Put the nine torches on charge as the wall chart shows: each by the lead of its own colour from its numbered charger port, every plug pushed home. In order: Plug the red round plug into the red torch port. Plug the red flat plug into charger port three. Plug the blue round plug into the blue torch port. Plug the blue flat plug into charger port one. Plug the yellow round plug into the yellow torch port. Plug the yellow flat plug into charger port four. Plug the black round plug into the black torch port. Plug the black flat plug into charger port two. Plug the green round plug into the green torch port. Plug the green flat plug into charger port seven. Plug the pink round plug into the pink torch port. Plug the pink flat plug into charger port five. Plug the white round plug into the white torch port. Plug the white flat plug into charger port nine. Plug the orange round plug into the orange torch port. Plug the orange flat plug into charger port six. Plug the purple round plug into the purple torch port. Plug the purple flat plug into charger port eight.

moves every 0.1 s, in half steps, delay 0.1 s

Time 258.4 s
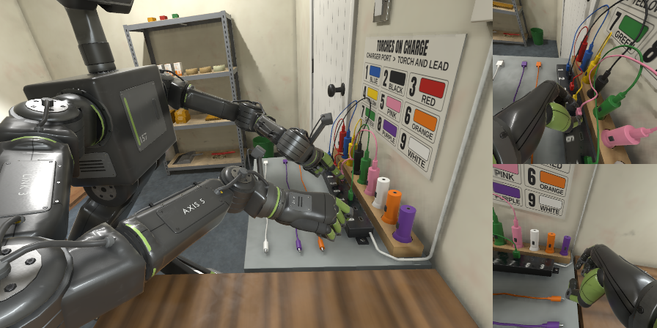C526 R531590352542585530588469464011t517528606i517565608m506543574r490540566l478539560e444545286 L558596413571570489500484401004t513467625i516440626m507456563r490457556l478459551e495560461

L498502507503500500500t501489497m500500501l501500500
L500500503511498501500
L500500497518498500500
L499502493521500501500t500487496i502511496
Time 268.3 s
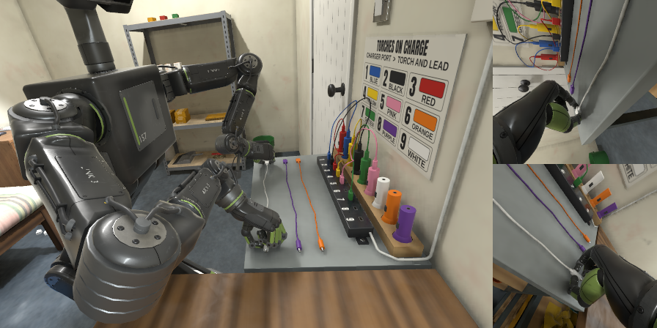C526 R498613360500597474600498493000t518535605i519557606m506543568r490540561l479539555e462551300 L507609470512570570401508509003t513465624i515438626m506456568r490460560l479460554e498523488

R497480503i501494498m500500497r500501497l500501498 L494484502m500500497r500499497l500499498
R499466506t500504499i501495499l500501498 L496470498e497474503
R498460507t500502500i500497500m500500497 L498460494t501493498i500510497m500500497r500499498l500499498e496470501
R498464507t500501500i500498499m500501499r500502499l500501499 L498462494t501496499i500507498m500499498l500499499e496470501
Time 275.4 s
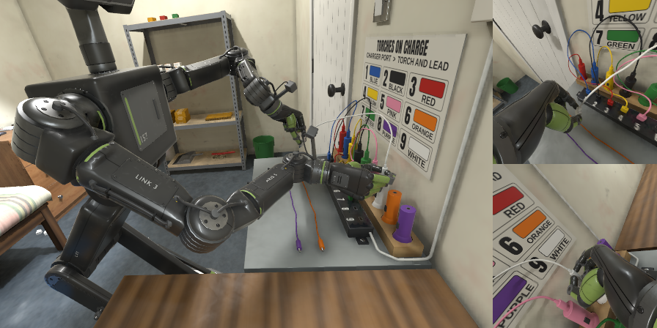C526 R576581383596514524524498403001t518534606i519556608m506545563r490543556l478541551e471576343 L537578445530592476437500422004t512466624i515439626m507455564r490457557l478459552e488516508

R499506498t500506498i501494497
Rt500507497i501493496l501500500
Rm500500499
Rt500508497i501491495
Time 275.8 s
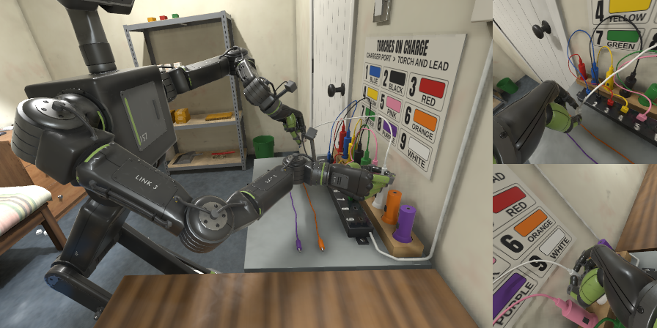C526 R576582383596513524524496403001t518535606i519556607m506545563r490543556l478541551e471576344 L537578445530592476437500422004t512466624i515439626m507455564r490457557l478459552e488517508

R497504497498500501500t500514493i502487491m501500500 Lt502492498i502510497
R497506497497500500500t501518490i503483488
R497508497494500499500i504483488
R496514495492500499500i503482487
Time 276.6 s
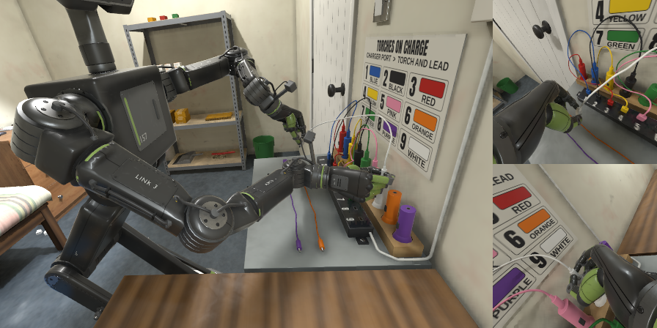C526 R576583383596513523524487404000t520536606i519556607m507545563r490543556l478542551e471576344 L537578445530592476437500422004t512467624i516440626m507455564r490457557l478459552e488517508

R497512497498500501500
R497504497508500504500
R497498497511500504500
hold
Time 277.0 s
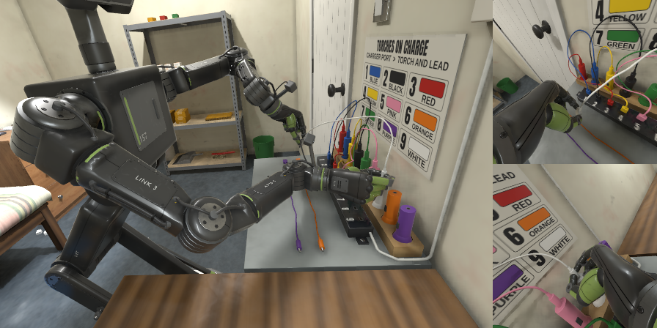C526 R576584383596514523525487404000t520536606i519556607m507545563r490543556l478542551e470577344 L537579445530592476437500422004t512467624i516440626m507455564r490457557l478459552e488517508

hold
hold
hold
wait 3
Rt499512494i503487492
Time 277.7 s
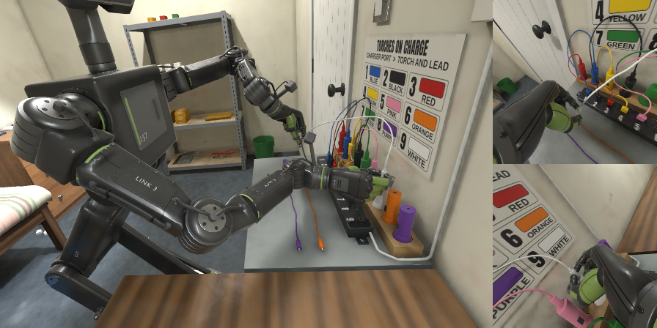C526 R576584383596514523525489404000t519536606i519556607m507545563r490543556l478542551e470577344 L537578445530592476437500422004t512467624i516440626m507455564r490457557l478459552e488516508

R497498497t500504498i501496498
R497498497501502502500t500499500i500501500
R495496497t500496501i500503500
R483490496502502509500t500495501i499506499r500500501
R471484490504502515500t499493500i499508499m500499505r500498504l500499504
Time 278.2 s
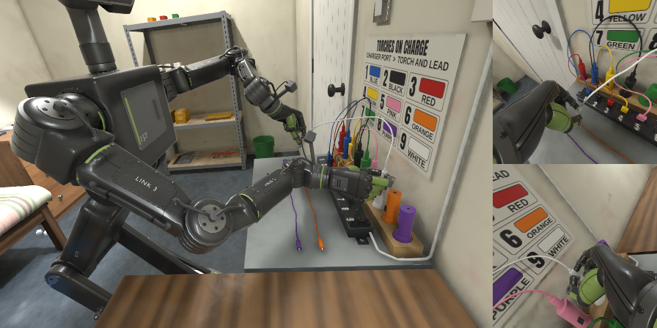C526 R575583383596515522524490403004t519533607i518559608m507545563r490543556l478542551e470578344 L537579445530592476437500422004t512467624i516440626m507455564r490457557l478459552e488516508

R459480482501498517500t498496500i499506500m499500506r500499503l500499503
R453480474495492519500i500502501m499500506r500498507l501498506
R450482464486486517500m499500506l501499504e479494424
R448488455480480514500m500499505r500499505l501499504e474488408
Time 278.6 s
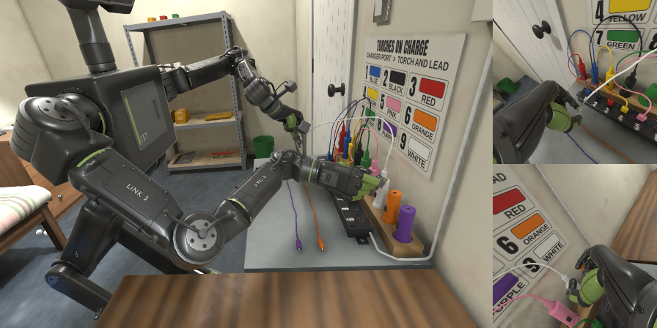C526 R566580379592529525528492404012t518528607i518565608m506545570r490541562l478539556e466579336 L537578445530592476437500422004t512467624i516440626m507455564r490457557l478459552e488516508

R448490452478474511500e466482401
R448492455478474511500e462478407
R457490463481480508500r500500501l500500501
R468492474487486506500
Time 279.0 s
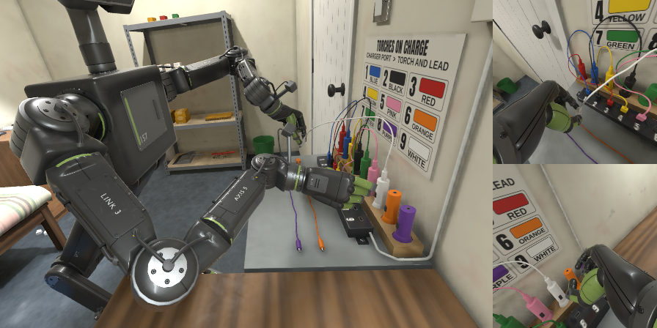C526 R555579370584541535545481413011t517528607i518565608m506543574r490540565l479539559e459575316 L537578445530592476437500422004t512467624i516440626m507455564r490457557l478459552e488516508

R484494487493492504500
hold
hold
hold
hold
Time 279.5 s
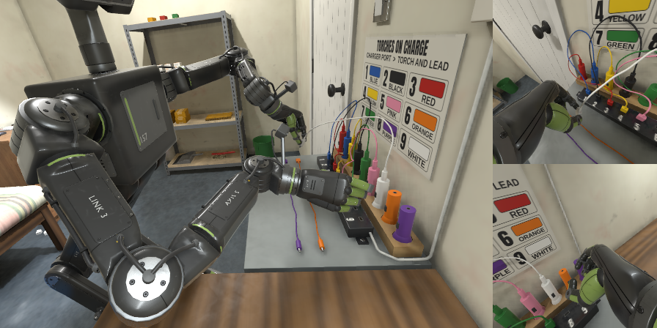C526 R552579368581545537550478416011t517528607i518565608m506543574r490540566l479539560e456573310 L537578445530592476437500422004t512467624i516440626m507455564r490457557l478459552e488517508

hold
R497498497
hold
R497498497
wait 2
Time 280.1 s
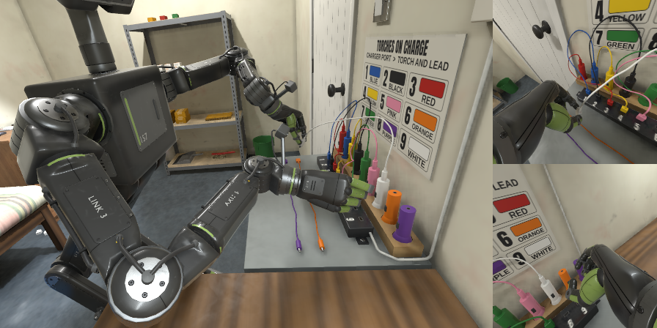C526 R552579367581545537550478416011t517528607i518565608m506543574r490540566l479539560e456573310 L537578445530592476437500422004t512467624i516440626m507455564r490457557l478459552e488517508

hold
B499499495
B497496481
B495493462
B493490448
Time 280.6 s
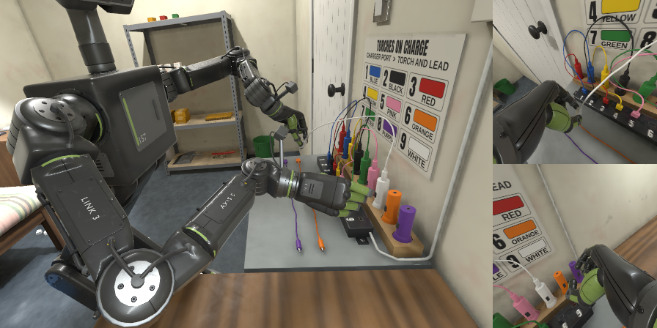C526 R550579361583545534547478415011t517528607i518565608m506543574r490540566l479539560e453573308 L537579440529592474434499425004t512467624i516440626m507455564r490457557l478459552e489517506

B492489444
B493490450
B495492463
B497496482
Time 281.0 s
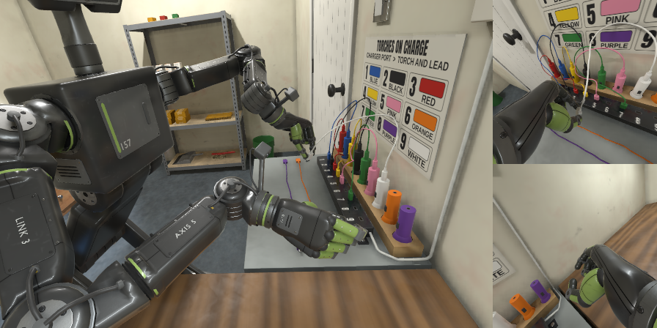C526 R536579335587545521533478408011t517528607i518565608m506543574r490540566l479539560e433573298 L536578414525592471424500436004t512467624i516440626m507455564r490457557l478459552e499517488

hold
hold
hold
hold
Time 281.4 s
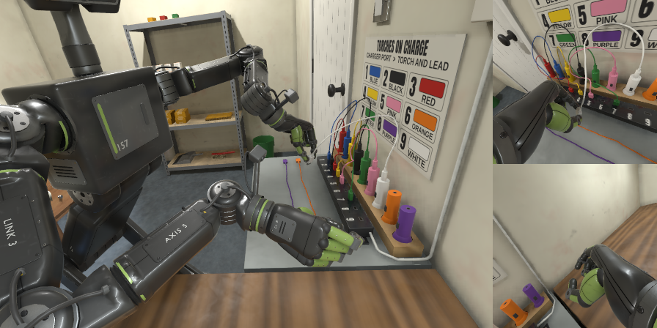C526 R535579333587545519532478408011t517528607i518565608m506543574r490540566l479539560e428573296 L536579413524592470423500437004t512467624i516440626m507455564r490457557l478459552e501517484

hold
R496500493497496503500 L500500487497494497500
R495502488492490506500 L504504473496488495500
R495506481489484509500 L507508458492480494500
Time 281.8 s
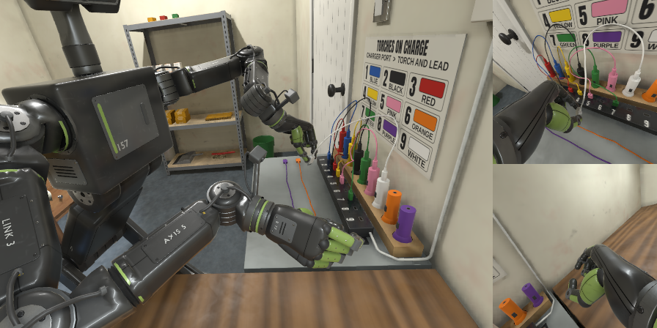C526 R534579332586547520534477409011t517528607i518565608m506543574r490540566l479539560e428572296 L536579411526592470424500435004t512467624i516440626m507455564r490457557l478459552e501517483

R492508475486480511500 L508510447491474492500
R492508471483478511500 L509512441490472490500
R492508471482478512500 L509512438490472488500e518518418
R493508472481478515500 L510512440490472488500e513518415
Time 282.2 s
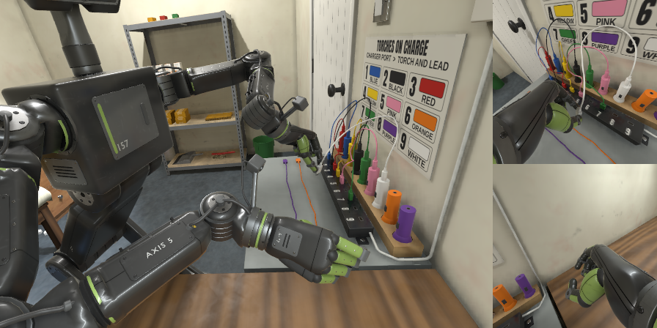C526 R533582327579556527549471418011t517528607i518565608m506543574r490540566l479539560e423567289 L539581399537588469438499422004t512467624i516440626m507455564r490457557l478459552e506521469

R494508471483476514500 L510512440490472490500e508528418
R493508472483476514500e486474483 L512512439490472490500e502558423
R493508472482478512500e485456476 L512512439488470489500e498586429
R492510475482478512500 L513514443488472489500t503490497e487592431
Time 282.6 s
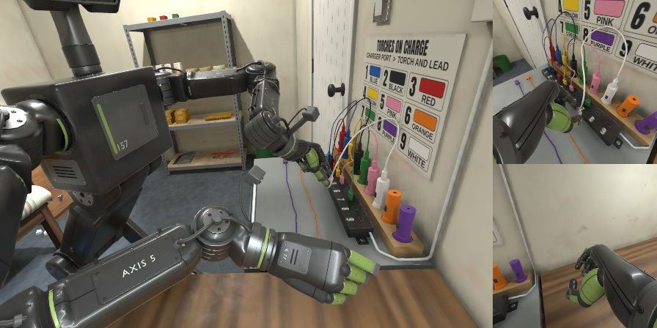C526 R531585321567568531565467432011t517528607i518565608m506543574r490540566l479539560e419560283 L542584386549582472456496411004t513467624i516440626m507455564r490457557l478459552e507528451

R494506474483476514500 L515514446487474490500t503488496i501511496m500500499r500500499e480582431
R492508475483476514500 L519514454487474490500t503487496i501513496e475568432
R494508474483478514500 L525514461490474490500t503485495i502515495e471558433
R494508477483480514500 L531516472491472489500t503484494i503517494e468550436
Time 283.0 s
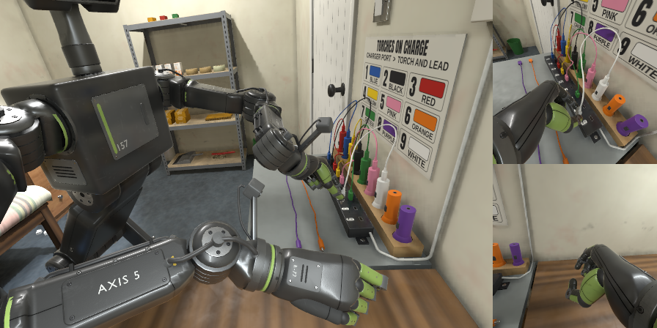C526 R530588315554578532579466448011t517528607i518565608m506543574r490540566l479539560e416550278 L546587374560577476475490404004t513466624i515439626m507455563r490457556l478459551e503545437

R495506481483482511500 L533520481490472488500t503482494i503518493e466544440
R496504485486484509500 L532520489491476489500e468536449
R497502490492488506500 L528520493492482491500e470528457
L517518499495488494500e479520471
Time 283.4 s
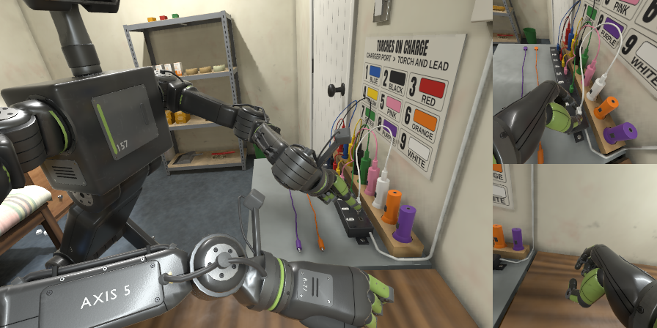C526 R529590311544585530587468463011t517528607i518565608m506543574r490540566l479539560e417542276 L554592370568572484493485401004t513466624i515440626m507455563r490457556l478459551e496555424

R497496500 L507514502496494495500e486516483
R498498501498500501500 Lt502485495i503515495l500499499
Lt501490497i501510497r500499499
Lt501492498i501508498
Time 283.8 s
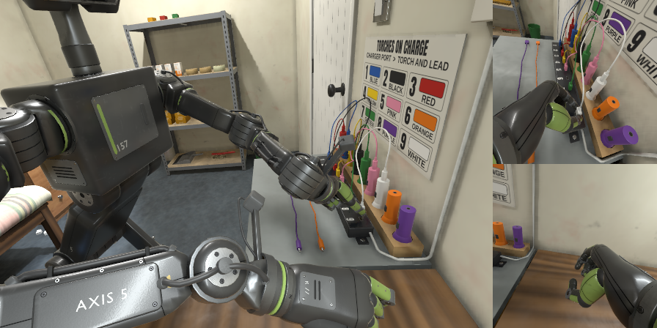C526 R528590310542586530588469464011t517528607i518565608m506543574r490540566l479539560e417541276 L555595370570570486497483401004t513466624i516440626m507455563r490457556l478458551e493558421

Ll501500501
Lr500500501
hold
R499496506
R499496508 L501496507
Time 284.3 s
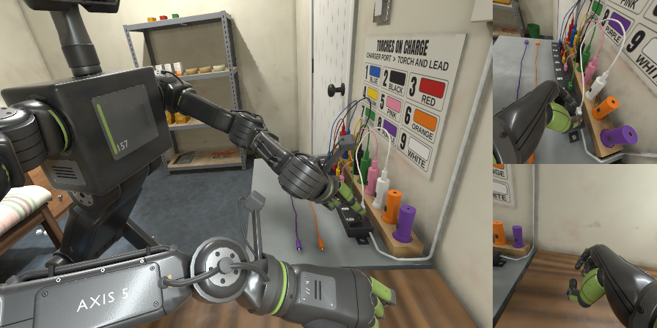C526 R528590310542586530588469464011t517528607i518565608m506543574r490540566l479539560e417540276 L556595370570569486496483401005t513467624i515439626m507455563r490457557l478458551e493558421

hold
hold
R498498501 L498498501
hold
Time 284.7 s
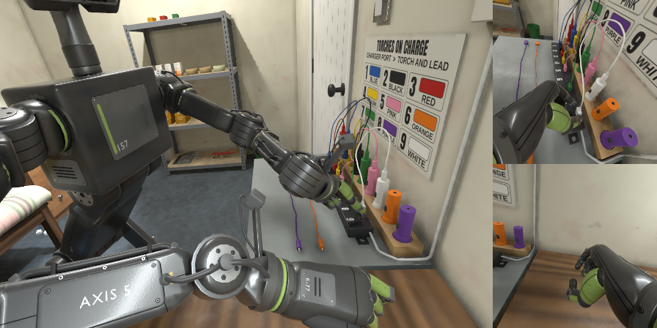C526 R528590311542586530588469464011t517528607i518565608m506543574r490540566l479539560e417541276 L556594371570569486496483401004t513467624i515439626m507455563r490457557l478458552e493558421

L498500501502498499500
L496506501502492496500
L494510502503490495500
L493512504
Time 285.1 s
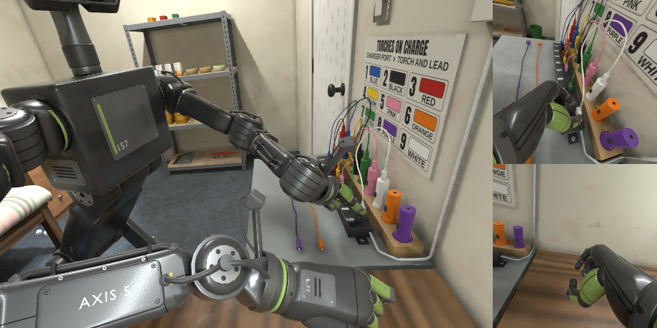C526 R528590311542586530588469464011t517528607i518565608m506543574r490540566l479539560e417541276 L556596370572568489500484401004t513467624i515439626m507455563r490457557l478458552e492559419

L495506507
L498502507
L499502506503500500500
L498502501513500500500
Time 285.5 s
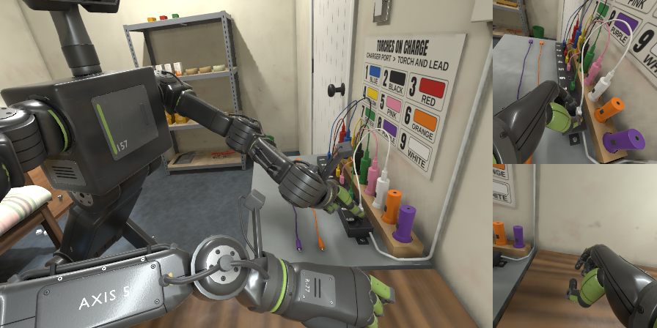C526 R528590311542586530588469464011t517528607i518565608m506543574r490540566l479539560e417541276 L555597371573568491501485401005t513467624i515439626m507455563r490457557l478458552e490561418

L499502496521500501500t500490497i502510497m500500501
L499504493523500502500t499488496i502512496e481474451
L499502496517500502500t499487496i502514495m499500500r500500499
L500502500t499486496i502516495m500500499l500500499
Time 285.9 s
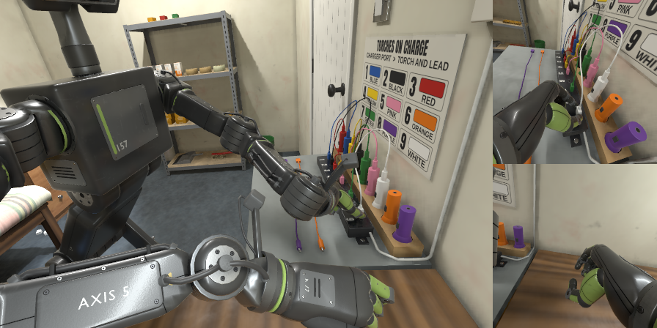C526 R528590311542586530588469464011t517528607i518565608m506543574r490540566l479539560e417541276 L555597370573569500501499400004t514466624i516439626m507455564r490457557l478458552e488558412

Lt499485495i503518494
Lt500483494i503519493
hold
hold
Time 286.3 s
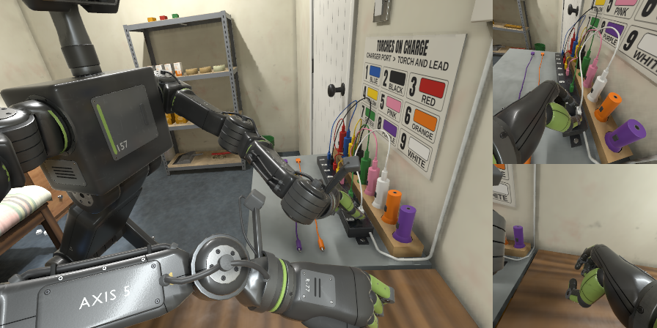C526 R528590311542586530588469464011t517528607i518565608m506543574r490540566l479539560e417541276 L555597370573569502501501400003t512466624i515440626m507455563r490457556l478458551e487556410

hold
L501502504499500506500
L503504503499500511500
L501508502e496484485
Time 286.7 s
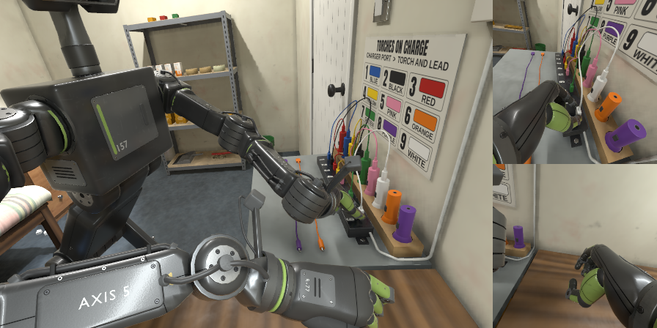C526 R528590311542586530588469464011t517528607i518565608m506543574r490540566l479539560e417541276 L555597370571570502501501400003t512466624i515440626m507455563r490457556l478458551e487556409

L501512502e494488487
hold
hold
hold
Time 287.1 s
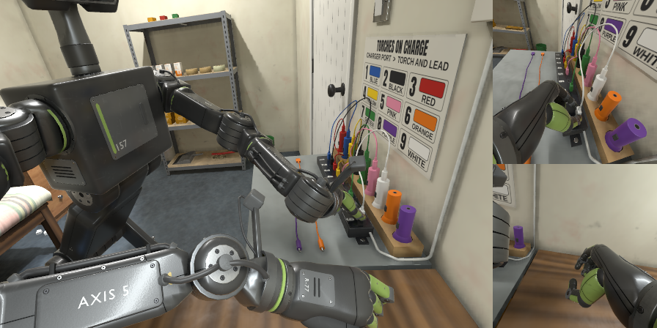C526 R528590311542586530588469464011t517528607i518565608m506543574r490540566l479539560e417541276 L556598370570572502501501400003t512466624i515440626m507455563r490457556l478458551e486554408

hold
L498510501t503473489i505528488m500500501l500501501
L498512501t505462480i508538478
L498516501t505461479i508539477
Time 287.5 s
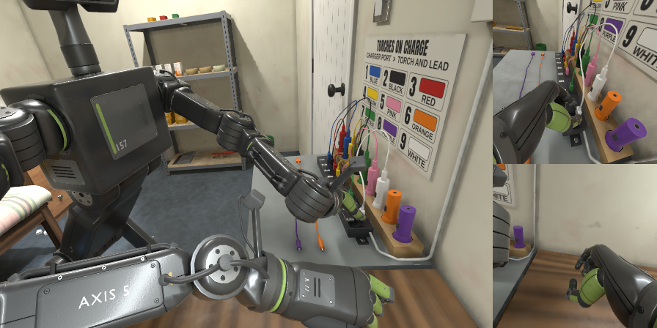C526 R528590311542586530588469464011t517528607i518565608m506543574r490540566l479539560e417541276 L556598370570572502501501400003t512465624i516440626m507455563r490457556l478458551e486554408

L500518503l501500500
L500522503m500500499
L500526503
L500526503t508463480i508540476
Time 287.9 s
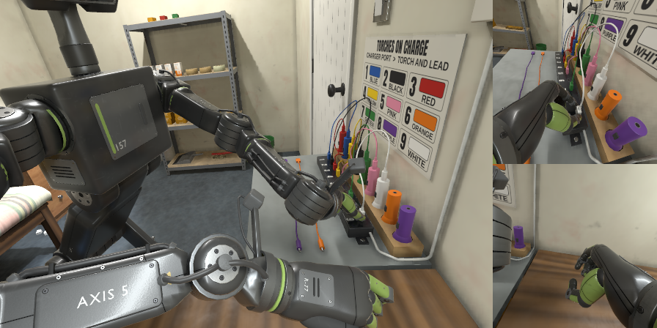C526 R528590311542586530588469464011t517528607i518565608m506543574r490540566l479539560e418541276 L556599369570571502501501400002t513464623i516439626m507455563r490457556l478459551e485554407

L500522503
hold
hold
hold
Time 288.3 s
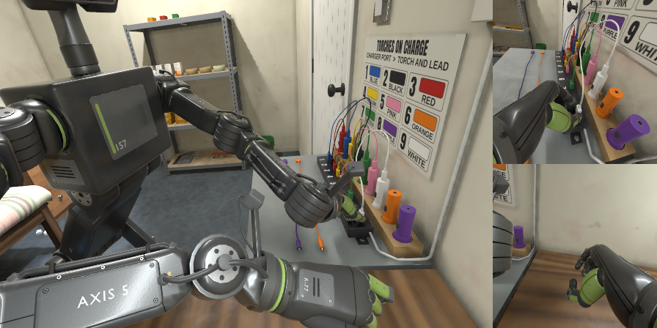C526 R528590311542586530588469464011t517528607i518565608m506543574r490540566l479539560e418541276 L556600369570571502501501400001t515462623i516438626m507455563r490457556l478459551e485554406

L501514504t502481492i503524491
L501510504t500501500i500501500
L500506503t500502500i501498500
L498502504498500504500t500504500i501496500
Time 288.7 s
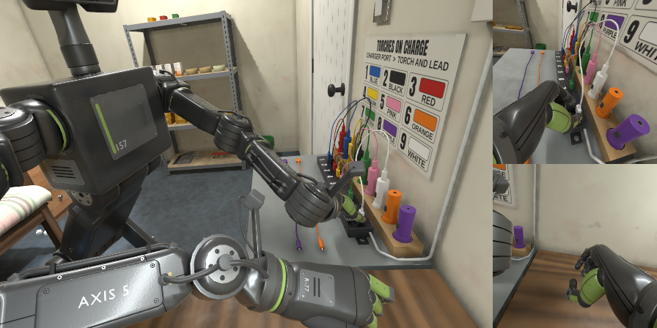C526 R528590311542586530588469464011t517528607i518565608m506543574r490540566l479539560e418541276 L556600369570572502501501400003t515464623i515437626m507455563r490457556l478459551e485554406

L490496503499500506500t500505500i500496499m500500502r500501502l500501501
L478488505501502507500t500507501m500501507r500500504l501503503
L469480510502504509500t500507502i499500500m500501509r500501504l500502505
L467474517505508512500t500503501i499501500r500503505l500501503e531496541
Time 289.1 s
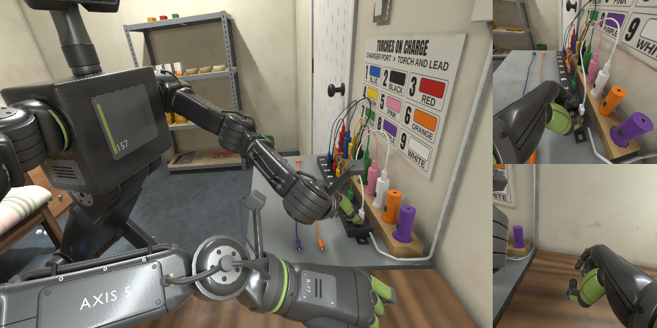C526 R529590311542586530588469464011t517528607i518565608m506543574r490540566l479539560e417541276 L553599369567575501500502400011t515470623i516433625m507456567r490457559l479461553e487555409

L469474523507514515500m500500502r500503504l500500502e544470547
L471474531511518517500t500499500i500501500m499500502r500501504l501500502e550440552
L474478544515522519500i500501500m499500502r500499503e549432553
L475480552518524519500r500500502l501500502e540438555
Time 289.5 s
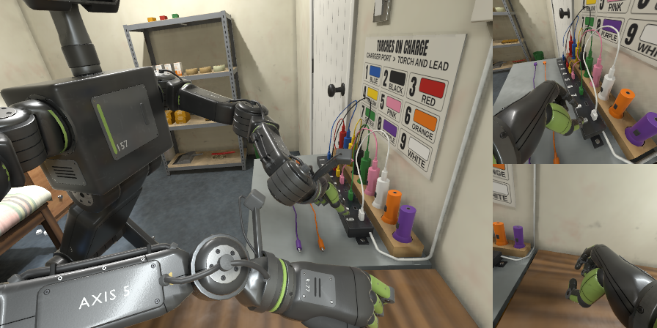C526 R528590311542586530588469464011t517528607i518565608m506543574r490540566l479539560e417541276 L546595374559581500488508401012t515472624i515434626m506457572r490460564l479461557e496550420

L473478556517524517500m500500502r500500502l500500502e533446556
L472478554516522513500r500500501e526446557
L477482547512518508500e518456544
L484486534509512505500l500500501e510470525
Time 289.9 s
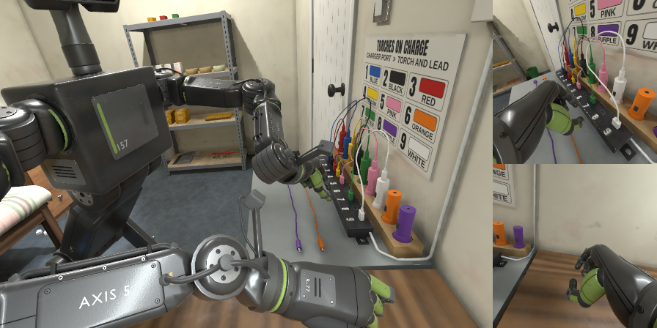C526 R528590311542586530588469464011t517528607i518565608m506543574r490540566l479539560e417540276 L540591386550586500470518406011t515472624i515434626m506457574r490460566l478461559e503537432

L491490518505506503500
L496496508
hold
hold
hold
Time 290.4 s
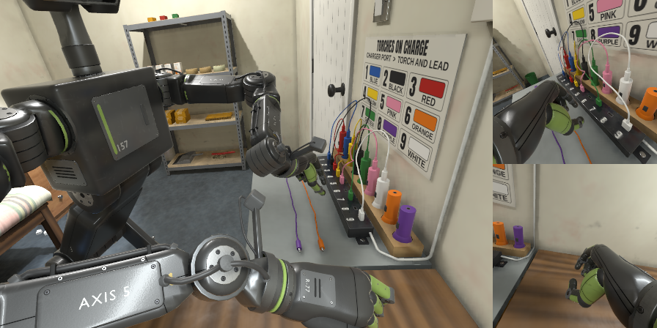C526 R528590311542586530588469464011t517528607i518565608m506543574r490540566l479539560e417541276 L539590389549587501466520408011t515472624i515434626m506457574r490460566l478461560e505533437

L498498501
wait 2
L498500501
hold
L498498501
hold
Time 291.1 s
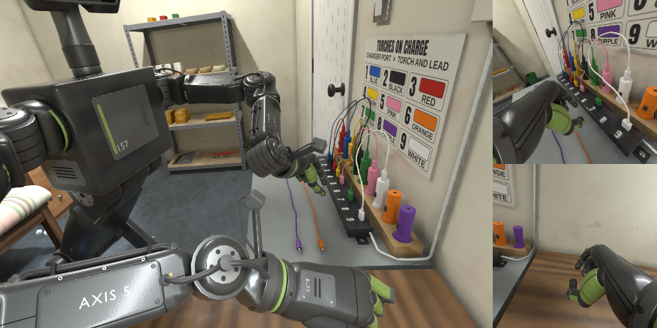C526 R528590311542586530588469464011t517528607i518565608m506543574r490540566l479539560e417541276 L539590389549587501466520408011t515472624i515434626m506457574r490460566l478461560e505534436

B500500505
B500501518
B499502533
B499502538
B500501529
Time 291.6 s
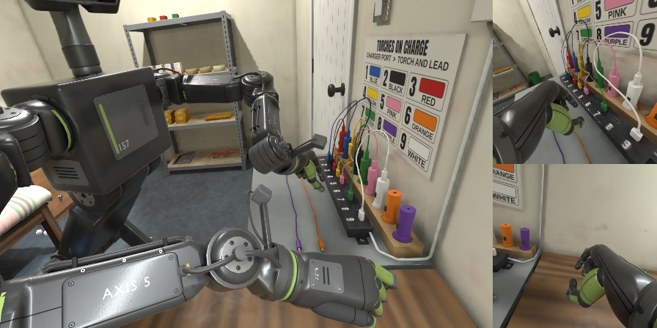C526 R533590317541586532590469468011t517528607i518565608m506543574r490540566l479539560e424541278 L539590396549587504471521407011t515472624i515434626m506457574r490460566l478461560e503534442

hold
hold
hold
hold
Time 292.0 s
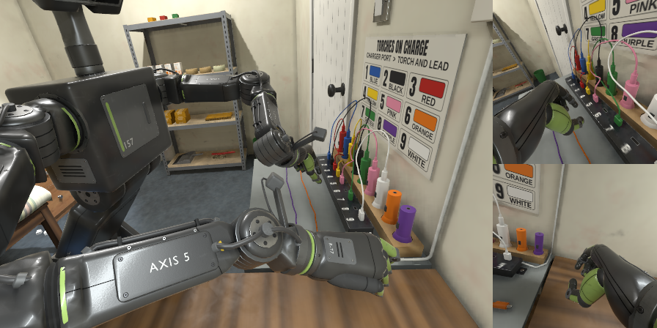C526 R538590325539586534591469473011t517528607i518565608m506543574r490540566l479539560e430541279 L540590403548587506475520405011t515472624i515434626m506457574r490460566l478461560e501533447

hold
hold
R498500507497500503500 L501498523503506503500
R496504514493500504500 L501498543509512508500
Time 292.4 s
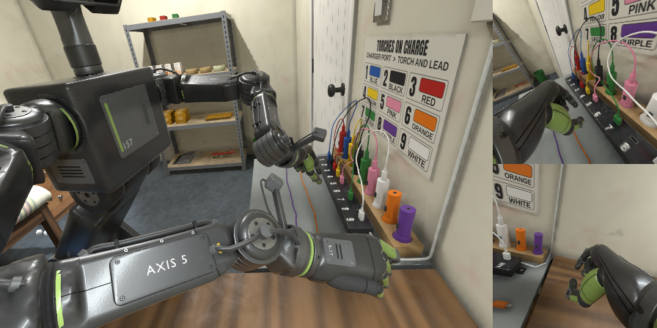C526 R537590325539586534591469473011t517528607i518565608m506543574r490540566l479539560e430541279 L540590403548587506475520405011t515472624i515434626m506457574r490460566l478461560e501533447

R493506524489498506500 L504496571515518511500
R493508529488498507500 L507496590519524513500e501474580
R494508531486498509500 L507496600520526515500e497466588
R494510531485498510500 L506498596520526518500e489466584
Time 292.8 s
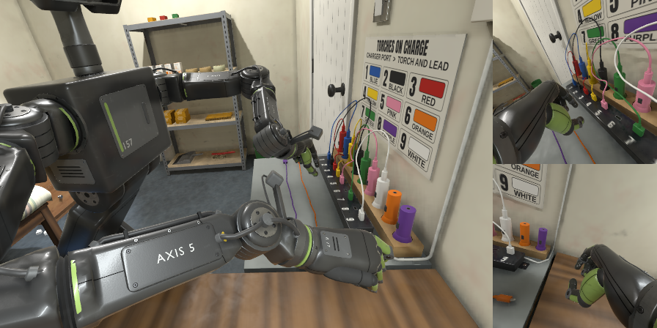C526 R536592328535589528593471476011t517528607i518565608m506543574r490540566l479539560e433540280 L541590417543590509462527412011t515472624i515434626m506457574r490460566l478461560e502530460

R494512531485498510500 L504498590520526518500e485470580
R494510531485498507500 L502496581521526516500e483472568
R494508531485498507500 L500496562522524518500
R493512529485498510500 L497500544524522519500
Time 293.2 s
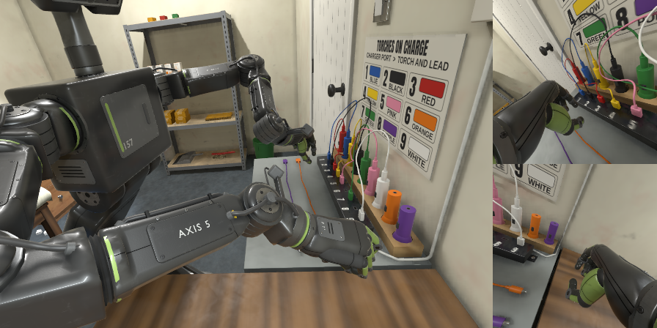C526 R535595334529594519595475480011t517528607i518565608m506543574r490540566l479539560e439539283 L542590436534593516442534426011t515472624i515434626m506457574r490460566l478461560e500523478

R493512529485498510500 L494500531522520521500
R493512529486498509500 L492496528521520519500
R493510529486498509500 L492498528522522521500
R493510529486498509500 L492498528524522519500
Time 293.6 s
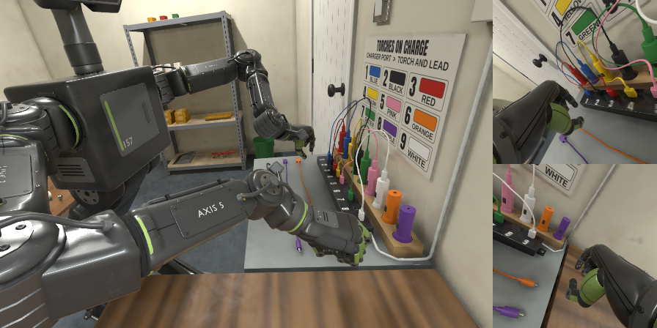C526 R534598340522597509597480484011t517528607i518565608m506543574r490540566l479539560e445539287 L541590444524593527426535443011t515472624i515434626m506457574r490460566l478461560e497519484

R494510531485498510500 L493498526524522519500
R494512531485498510500 L493498526522520521500
R493512529485498507500 L492500528522520521500e492482509
R493512529485498507500e533496530 L490500526522522521500
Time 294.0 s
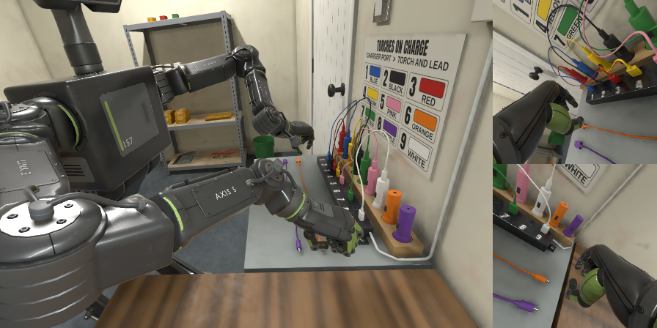C526 R533601346515599499598485487011t517528607i518565608m506543574r490540566l479539560e451539293 L540590451515590540413532462011t515472624i515434626m506457574r490460566l478461560e496516487

R493512529485498510500 L490498526524522519500e491494518
R494508528486498509500 L492500528524522519500e490508526
R493512529486498509500 L492510528522522521500e492518522
R493512529486498509500 L493520529521522519500e492526522
